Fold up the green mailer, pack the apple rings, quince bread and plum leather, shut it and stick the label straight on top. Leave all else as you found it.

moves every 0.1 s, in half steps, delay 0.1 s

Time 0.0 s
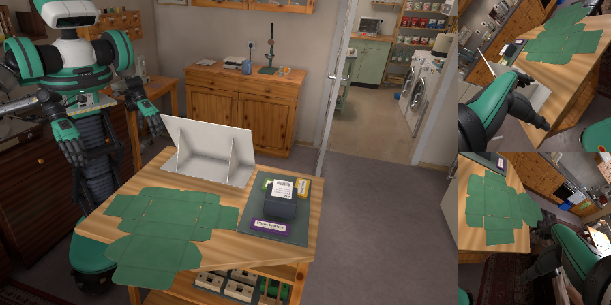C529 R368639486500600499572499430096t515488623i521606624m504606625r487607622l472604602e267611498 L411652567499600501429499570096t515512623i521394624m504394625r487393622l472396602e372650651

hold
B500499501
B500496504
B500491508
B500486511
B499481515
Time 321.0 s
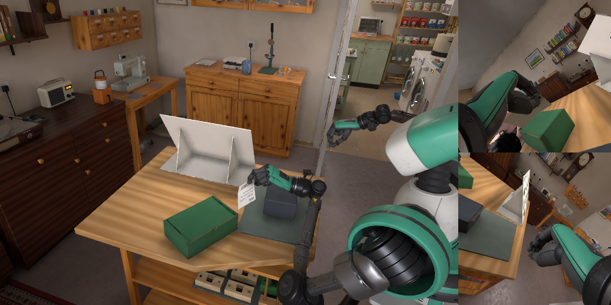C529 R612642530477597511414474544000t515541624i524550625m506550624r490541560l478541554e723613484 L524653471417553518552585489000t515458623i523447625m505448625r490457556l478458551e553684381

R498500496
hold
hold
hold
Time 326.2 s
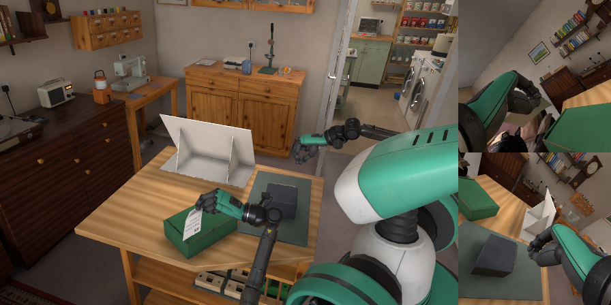C529 R569642493477597511414474544000t515541624i524550625m506550624r490541560l478541554e681613449 L483652434418554519552584488000t515458623i523448625m505448625r490457556l478458551e513683347

R460502490500494497500 L511504505494538497500
R442502486500492497500 L514506508491554497500
R426502483498492496500 L517506511491564497500e455488419
R417504480498490496500 L519506512490568496500e446476417
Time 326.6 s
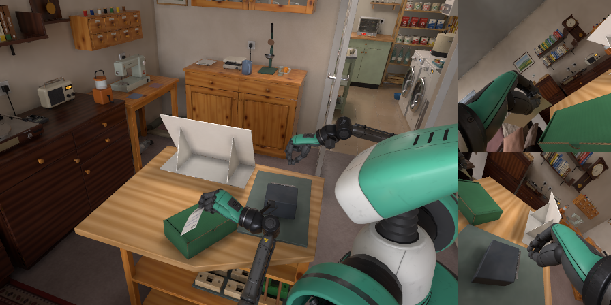C529 R561642491478597510412476540000t515541624i524550625m506550624r490541560l478541554e675618456 L486653436426556538548583470000t515459623i523448625m505448625r490457556l478458551e510684338

R414504480500490494500 L520504513490568496500e441462417
R416502479500490494500 L520506513490570496500
R416500479498490496500 L517504514491570497500
R416502479498490496500 L513506512491570497500
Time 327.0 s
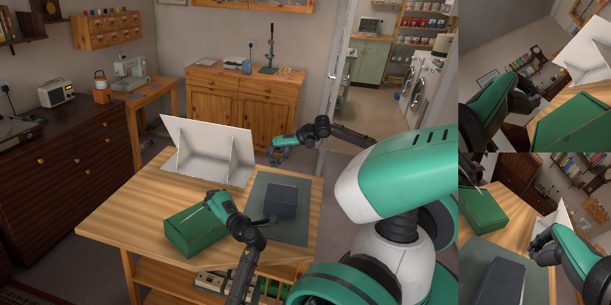C529 R544642487481598507408480534000t515541624i524550625m506550624r490541560l478541554e657630469 L491654440452562563529578445000t515459623i523448625m505448625r490457556l478458551e499677322

R417504480500490494500 L510508512491572497500
R420504480501490496500 L506508511493568496500
R437504485500492497500 L500504506496552496500
R457502490500494500500 L497502503500536497500
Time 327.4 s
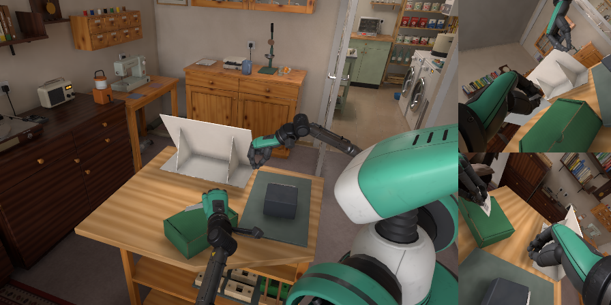C529 R527642483485599505405484527000t515541624i524550625m506550624r490541560l478541554e636636475 L494655443486566574501575433000t515459623i523448625m505448625r490457556l478458551e487661310

R471502492500496500500 L500504503499530499500
R471502492500496500500 L502504504499528499500
R470502494500496497500 L499504504499526499500
R469504493500494497500 L499506504499524499500
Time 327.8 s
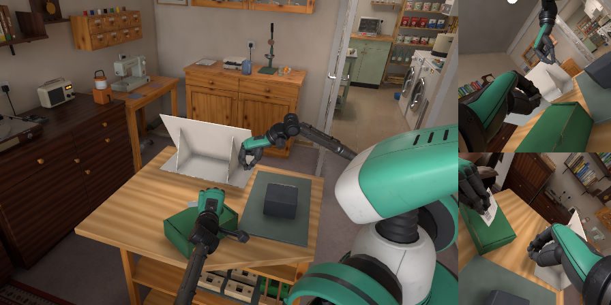C529 R520642481485599504404485524000t515541624i524550625m506550624r490541560l478541554e627637475 L495655444502566575488574434000t515459623i523448625m505448625r490457556l478458551e480646309

R471506492500492497500 L494506503499522499500
R473506494501492499500e475492501 L493504502499522499500
R473506494500492500500 L493506502497524500500
R471508492499492499500 L496508502499524501500
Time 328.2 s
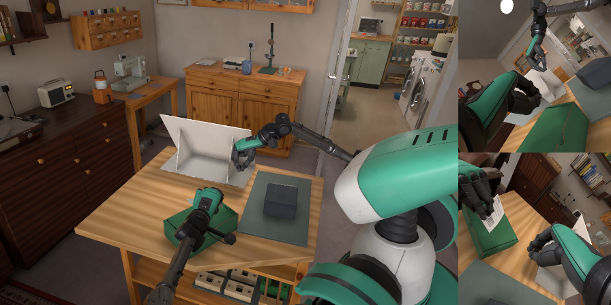C529 R513643480487599503403487518000t515541624i524550625m506550624r490541560l478541554e620636475 L494656445516566573477574437000t515459623i523448625m505448625r490457556l478458551e476622315

R469508493500492497500 L497508503499526501500
R454514490500484494500 L495510506497538500500
R436522487501474493500 L490510507497552500500
R422528484501466490500 L488514510497560500500
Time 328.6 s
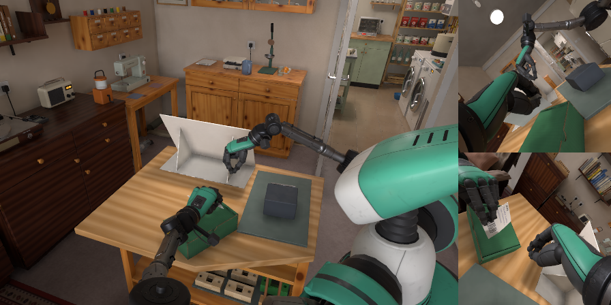C529 R504646478491600501401491507000t515541624i524550625m506550624r490541560l478541554e609636474 L493656445534567566461574445000t515459623i523448625m505448625r490457556l478458551e476613326

R417530486501464490500 L488516510499560499500
R424530484500466492500 L492518509499556499500
R434526485500468492500 L495522506500548500500
R450518489500476494500 L499522504500532500500
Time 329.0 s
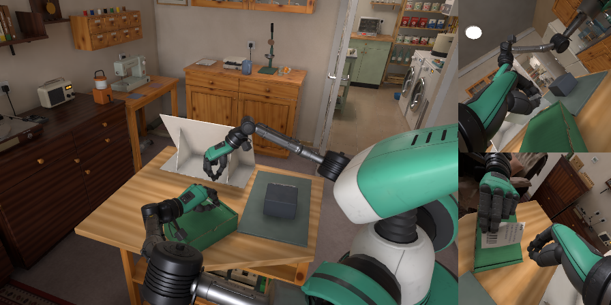C529 R490651475497600500401497485000t515541624i524550625m506550624r490541560l478541554e594634469 L492659446555567549444574462000t515459623i523448625m505448625r490457556l478458551e479616342

R469512493503484497500 L503524503
R484508496 L503518500
R496504499500498500500
hold
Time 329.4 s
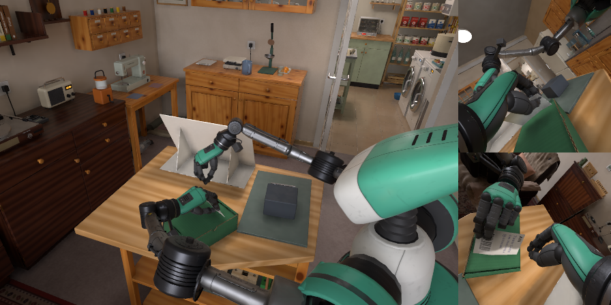C529 R484653474500600500403500475000t515541624i524550625m506550624r490541560l478541554e584632464 L492663446560567544441574467000t515459623i523448625m505448625r490457556l478458551e482621352

hold
hold
hold
L501500501
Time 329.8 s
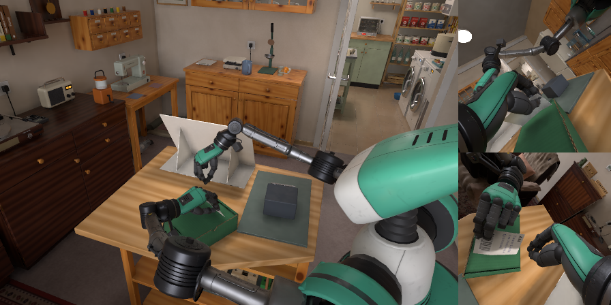C529 R484653474500600500403500475000t515541624i524550625m506550624r490541560l478541554e584632463 L492663447559567544441574467000t515459623i523448625m505448625r490457556l478458551e482621352

hold
hold
hold
L500504500503500500500
L500508500504498501500
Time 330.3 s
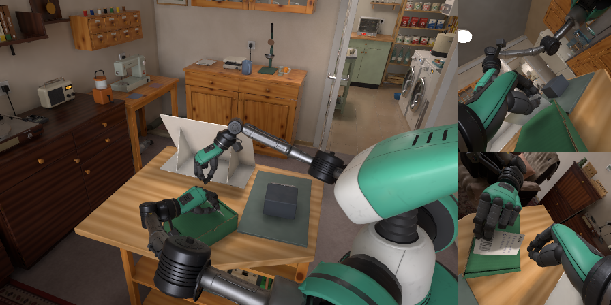C529 R484653474500600500403500475000t515541624i524550625m506550624r490541560l478541554e584632463 L492663447559567544441574467000t515459623i523448625m505448625r490457556l478458551e482621352

L497514500504496501500
L497518500
L497520497503496500500
L496518496501496501500
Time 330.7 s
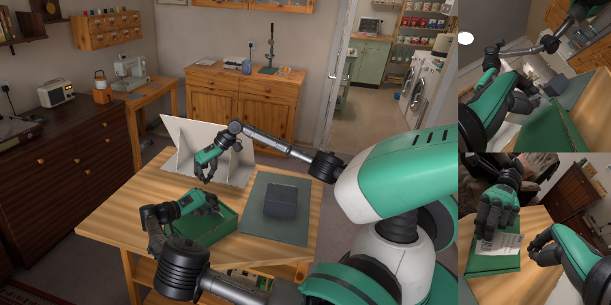C529 R484653474500600500403500475000t515541624i524550625m506550624r490541560l478541554e584632463 L492665447558567547441574468000t515459623i523448625m505448625r490457556l478458551e481622351

L494516492500494500500
L494516492500494500500
L496518493500494500500
L497518494500496500500
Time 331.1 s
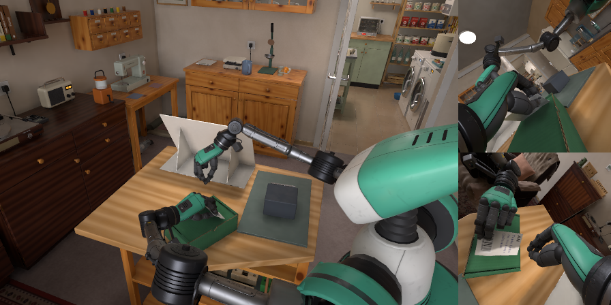C529 R484653474500600500403500475000t515541624i524550625m506550624r490541560l478541554e584632463 L491668446556566549442574466000t515459623i523448625m505448625r490457556l478458551e480624349

L497518494500496500500
L498518496500496500500
L498514496500496500500
L499510499
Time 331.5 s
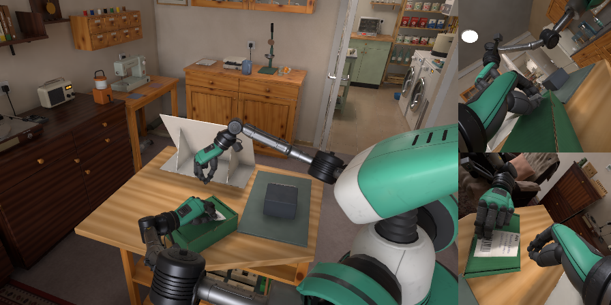C529 R484653474500600500403500475000t515541624i524550625m506550624r490541560l478541554e584632463 L490672445555566551443574464000t515459623i523448625m505448625r490457556l478458551e480625347

hold
hold
hold
R500504497 L500502500500498500500
R497508494
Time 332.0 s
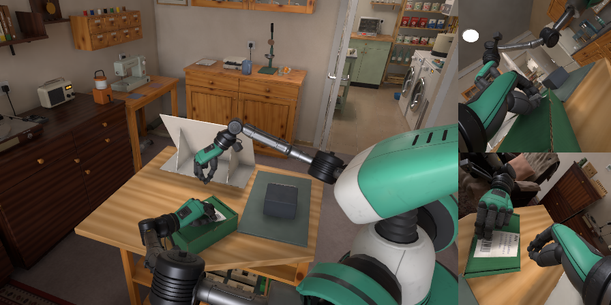C529 R484653474500600500403500475000t515541624i524550625m506550624r490541560l478541554e584632463 L490672445554566552444574464000t515459623i523448625m505448625r490457556l478458551e480625347

R493516490 L497502497500498500500
R491522486 L496502499500496500500
R490526485 L494502497t501488496i498509496m500509495
R490524485 L496502499500496500500
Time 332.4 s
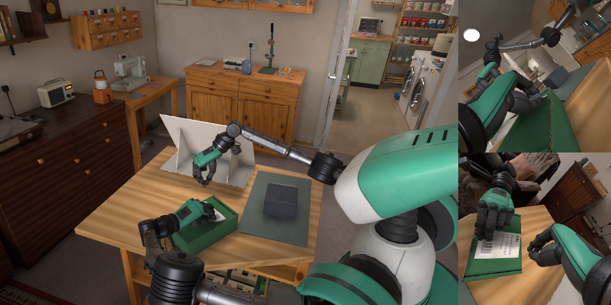C529 R483656472500600500403500475000t515541624i524550625m506550624r490541560l478541554e583633463 L489672445553566553444574463000t515459623i523448625m505448625r490457556l478458551e479625346

R491518489 L497502497500496500500
R496512493
R497508497
hold
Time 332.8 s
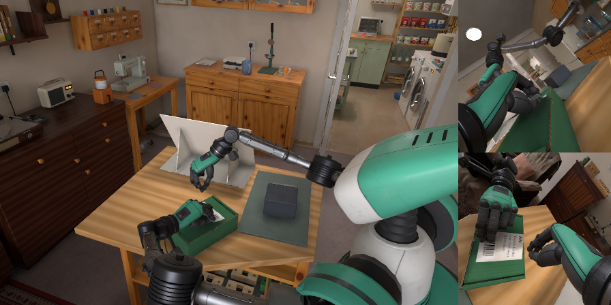C529 R481659470500600500403500475000t515541624i524550625m506550624r490541560l478541554e582635462 L488672444552566554445574462000t515459624i524449625m505449625r490457556l478458551e479625344

R500502500
hold
hold
hold
R500506494
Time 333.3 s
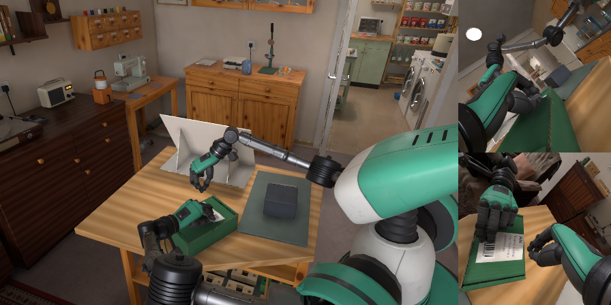C529 R481659470500600500403500475000t515541624i524550625m506550624r490541560l478541554e582635462 L488672444552566554445574462000t515459624i524449625m505449625r490457556l478458551e479625344

R498514490
R495524479
R492532471
R492538468
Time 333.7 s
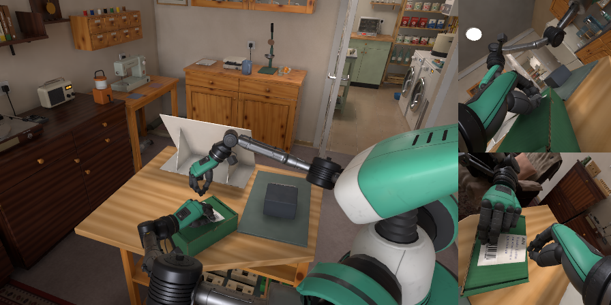C529 R480663466500600500403500475000t515541624i524550625m506550624r490541560l478541554e582637461 L488672444552566554445574462000t515459624i524449625m505449625r490457556l478458551e479625344

R493540472e501512499 L500502500
R495534482
R498530493
R501526499
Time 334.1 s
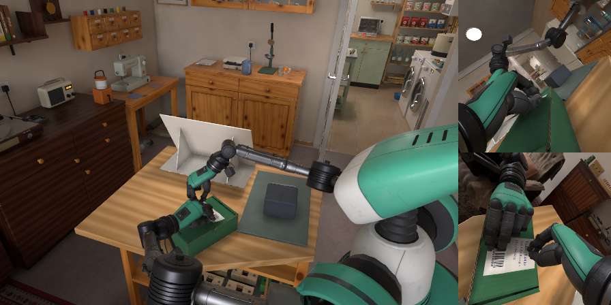C529 R479670462500600500403500475000t515541624i524550625m506550624r490541560l478541554e583639461 L488672444552566554445574462000t515459624i524449625m505449625r490457556l478458551e479625344

R501522499
R500516500
R500512500
hold
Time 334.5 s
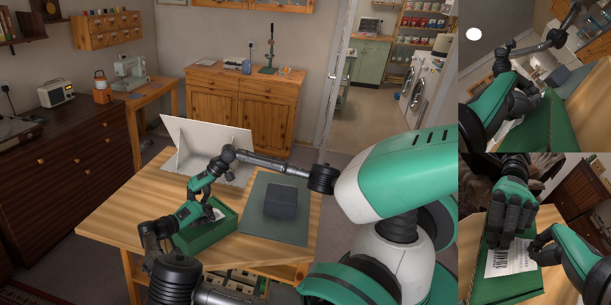C529 R479673462500600500403500475000t515541624i524550625m506550624r490541560l478541554e583642461 L488672444552566554445574462000t514459624i524449625m505449625r490457556l478458551e479625344

hold
Rt502514495i498493497m499493497
R500508500t503526488i496488494m499488493
Rt504531484i495485493m499486492r500501498l500500498
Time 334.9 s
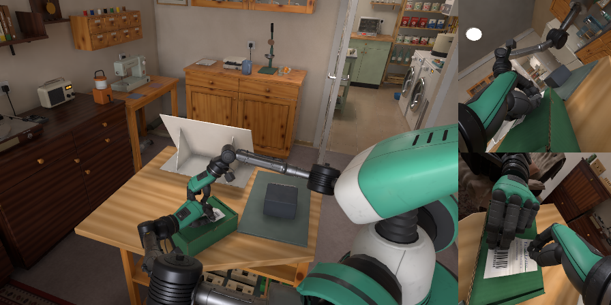C529 R479674462500600500403500475000t515543623i524549625m505549624r490541560l478541554e583642461 L488672444552566554445574462000t514459624i524449625m505449625r490457556l478458551e479625344

R501510501t504529485r500501497l500501498
Rt505527485l500501498
R503512500r499501498l500501498
Ri494488494
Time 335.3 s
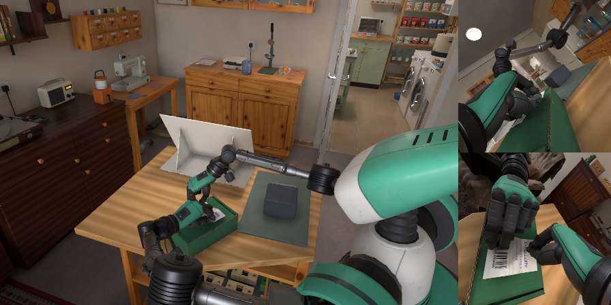C529 R479674462499600500403499475000t515547622i525547624m505548624r490542558l478542552e583642461 L488672444552566554445574462000t514459624i524449625m505449625r490457556l478458551e479625344

Rr500501498
Rt503517491i495492496m500491495r500501498l500501498
Rt500508496i497497499m500496498r500501498
Rt499499500i498501501m501500501r500501498l500501498
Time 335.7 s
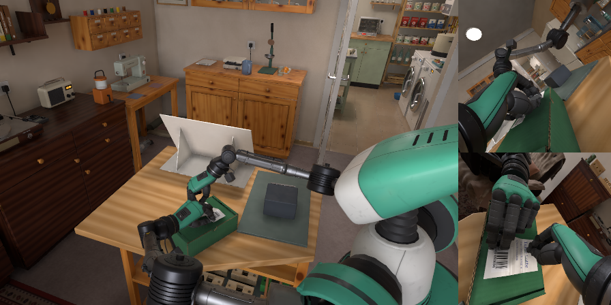C529 R479674462500600499403499475000t515550621i525546624m504546623r490543555l478543550e583642461 L488672444552566554445574462000t514459624i524449625m505449625r490457556l478458551e479625344

Rt499494502i500503502m502503502l501500500
Rt499495501r500499502l501499502
Rt498496500i501502501m500503501r500498504l501498504 Lt501490496i498507497m500505497
Rt498496500r500498504l501498504 Lt500496499i499502499m500502499
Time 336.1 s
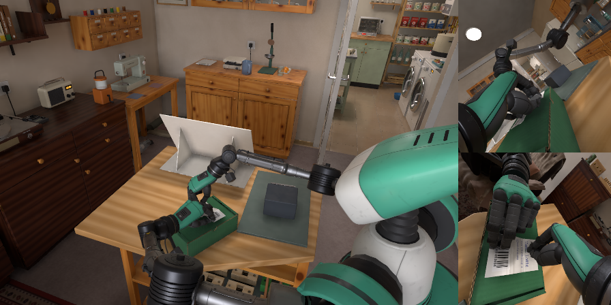C529 R479674462500600500403500475000t515546621i524547625m505546624r490542556l478542551e583642461 L488672444552566554445574462000t514460624i524449625m505449625r490457556l478458551e479625344

Ri502503501m499504502r500499503 Lt500501500i500499500m500499500
Rl500499502 Lt500501500i500499500m500499500
Rt497496500i502504501r500500501 Lt500502500i500498500m500498500
Rr500500501 Lt500503500i500497500m500497500
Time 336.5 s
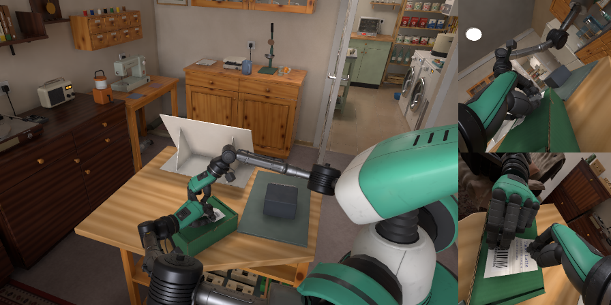C529 R479674462500600500403499475000t515546621i525547625m504546624r490541559l478540554e583642461 L489672444552566554445574462000t514461624i524448625m505448625r490457556l478458551e479625344

Rt497495500m499505502 Lt500505500i500494500m500494500r500501501l500501501
Rt497495501 Lt501506500i500494500m500494500r500502504
R500512500m499505503 Lt501506500m501496500l501502505
Ri502504502 Lt501505501i500498501m501498501r500501507l501501503
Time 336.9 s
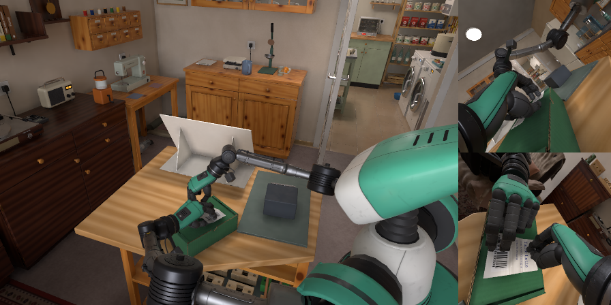C529 R479674462499600500403499475000t514545620i525548624m504547624r490541560l478540555e583642461 L489672444552566554445574462011t515467624i523441625m505441625r490459559l478459553e479625344

Lt500504501l501501506
Lr500500504l500501504
Lr500500502l500501504
Rt498496501
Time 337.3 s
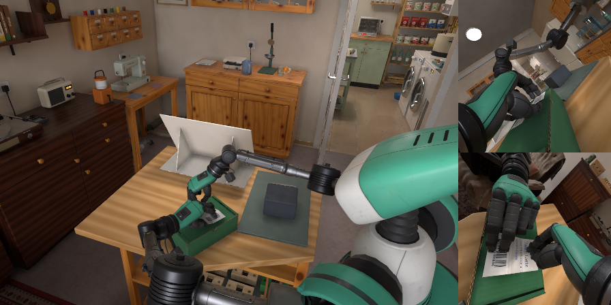C529 R479674462499600500403499475000t514545620i525547625m504547624r490541560l478540555e583642461 L489672444552566554445574462013t515468624i523440626m506440626r490459565l479461558e479625344

Rm499504502 Lr500500501
Ri502505501 L496504499t500502501
Rt498496501 L493504496
L487502491t500502501
